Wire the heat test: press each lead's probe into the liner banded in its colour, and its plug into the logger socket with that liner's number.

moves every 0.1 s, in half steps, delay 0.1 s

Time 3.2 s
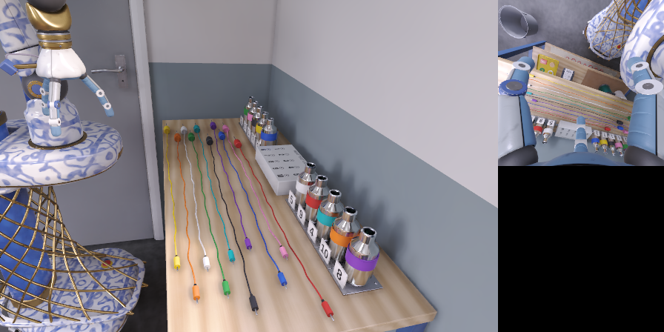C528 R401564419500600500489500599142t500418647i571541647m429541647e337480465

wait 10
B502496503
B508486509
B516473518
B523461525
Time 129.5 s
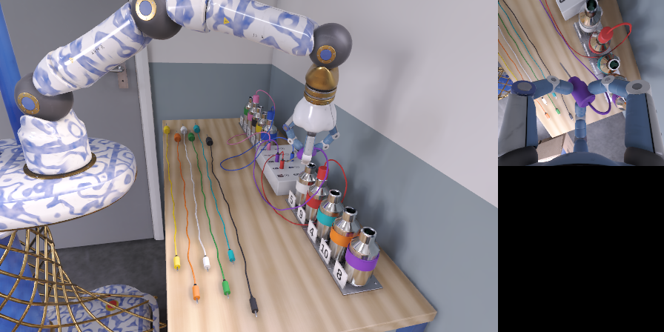C528 R537574409505596527577513438026t500478631i519509631m482510631e456507414

R546494428476466467500
R546494428474466464500
R544494427476468465500
R544494429476468467500
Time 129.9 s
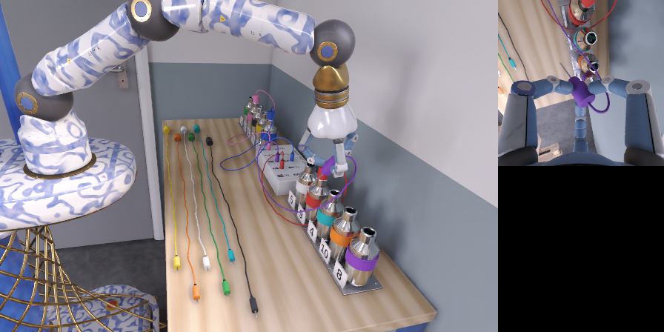C528 R547573392524596513590482460026t500478631i519509631m482510631e455508410

R546496429476468467500
R548506445476468465500
R551516464476468465500
R551524487479472470500
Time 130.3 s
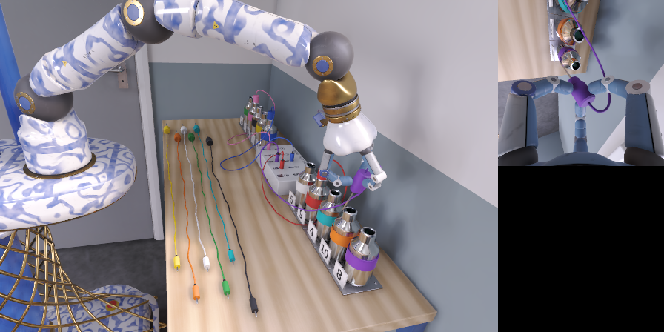C528 R558574378545589505589455489026t500478631i519509631m482510631e454508404

R548528500482476474500
R535526507487482480500
R521516508493490488500
R509508505498496493500
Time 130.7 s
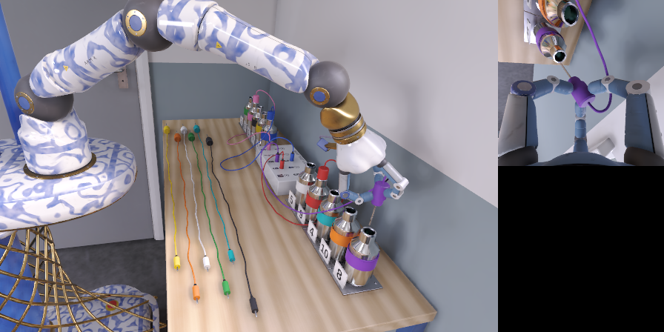C528 R568579378559581503580441509026t500478631i519509631m482510631e456511402

hold
hold
hold
hold
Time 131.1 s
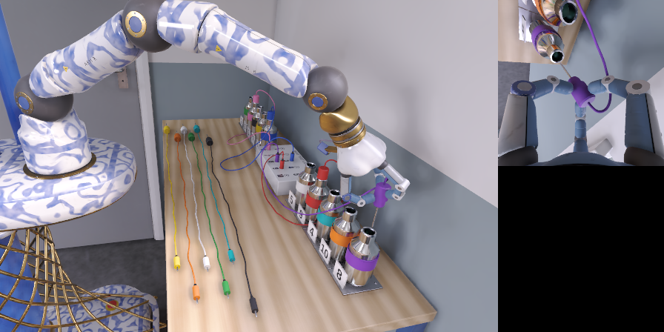C528 R568579378560580503579440510026t500478631i519509631m482510631e456511401

hold
hold
hold
hold
R499514502502500499500m511499495
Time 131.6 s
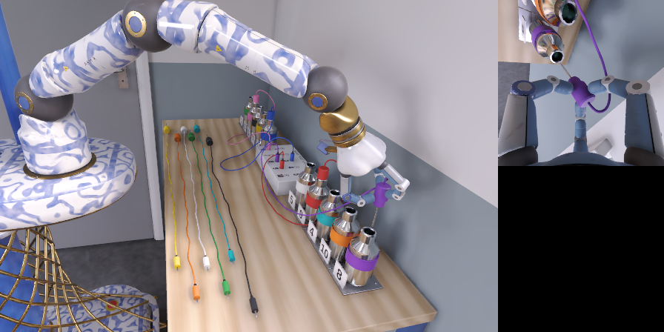C528 R568579378560580503579440510026t500478631i519509631m482510631e456511401

R498530501505500497500
R498538499
R498538499
R498536499
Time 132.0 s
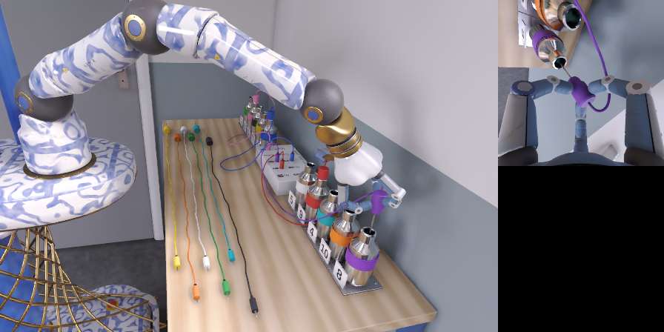C528 R568585378561579505578439509026t500478631i519509631m482510631e456513400

R498532499
R499528502t500501499
R499526502i489498495m510497495
R500518500
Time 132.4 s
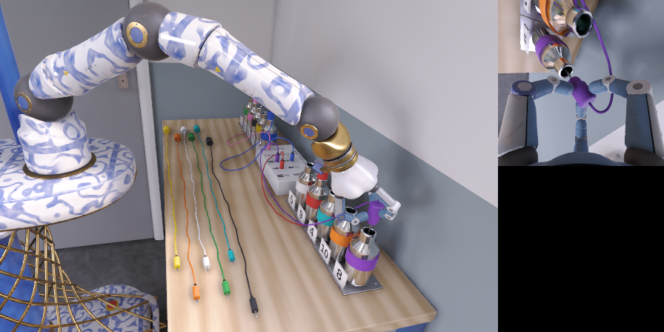C528 R568592379561579505578438509027t500479631i519510631m482511631e457515399

Rt500500501
hold
hold
R502504501i495498498m506498497
R502500501t500500499i499500500m501500500
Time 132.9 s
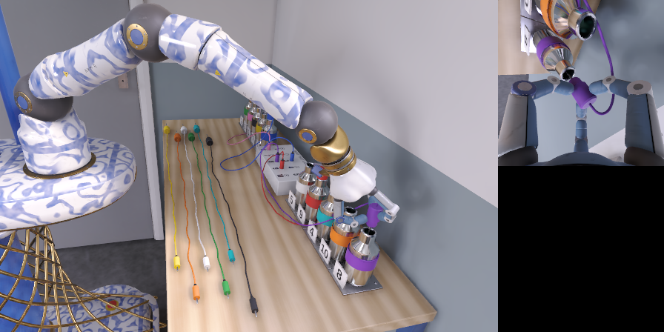C528 R568593378562579505578438509027t500479630i519511631m482511631e457515398

R502498501t500499499i500501500m500501500
Rt500498499i501501500m499501500
R502498501501500504500t500497500i501501500m499501500
R504494499499500510500t500497501i502501500m498501500
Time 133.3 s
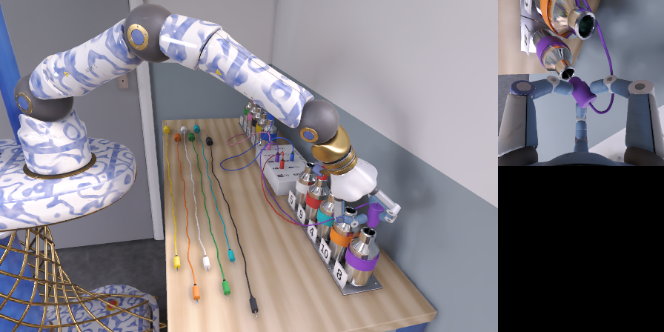C528 R568592378561579505578439509030t500478630i521512631m480512632e457515399

R506492500499500512500t500497501i502502500m498502500
R504492499499500510500t500498500
R502494499498500506500i500501500
R500498500t500498500i501500500m499500500
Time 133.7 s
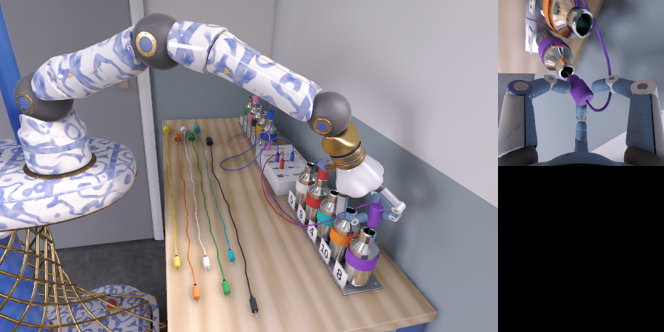C528 R569591378555583505583445509036t500475631i523513631m478514632e460519401

Rt500498502i501500501m498500501
Rt500502502i499499501m501498500
Rt500505502i497498502m503497501
Ri496498501
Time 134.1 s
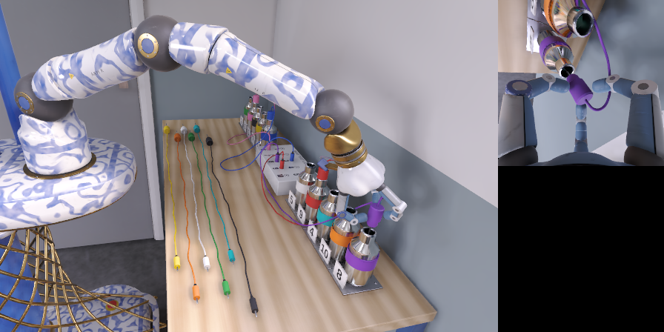C528 R569591378554584504583446509038t500473632i523513632m477514632e460520401

Rt500499500i496498500m504498500
Rm505498500
Ri500500499m502499500
Rt500509495i488493492m512493492
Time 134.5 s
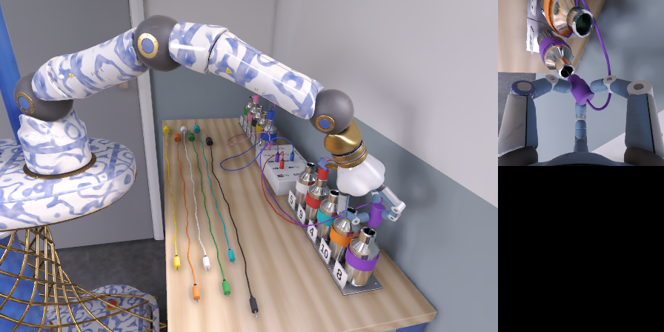C528 R569591378554584504583446509031t500475633i520512633m480511633e460519401

Rt500519489i477487481m522488481
Rt500524484i470483471m528484471
Ri471484473m528485473
Rt500522486i472484474m527486475
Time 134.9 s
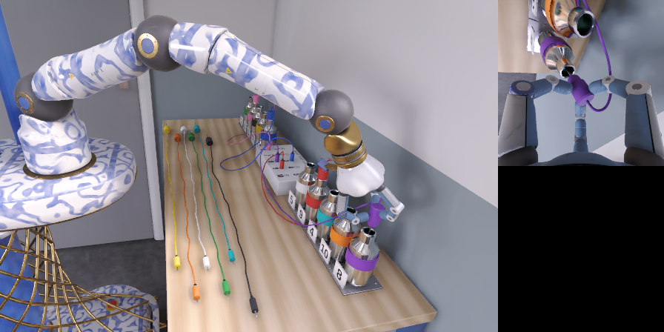C528 R569591378554584504584446509026t500477631i518510631m483509631e460520401

hold
Rt500522485
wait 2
R504508501
R504518501
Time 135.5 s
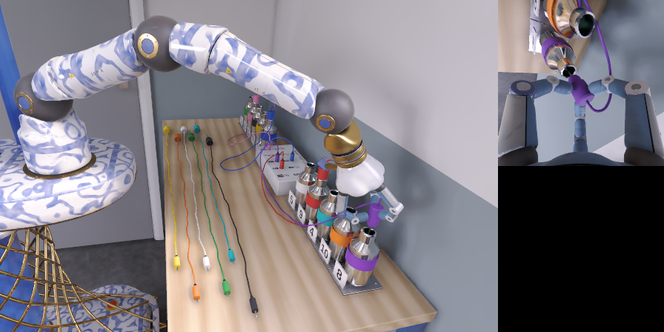C528 R568591378553585504584447509026t500478631i518510631m482509631e460520401

R504526501
R504534501
R503542503
R506540502
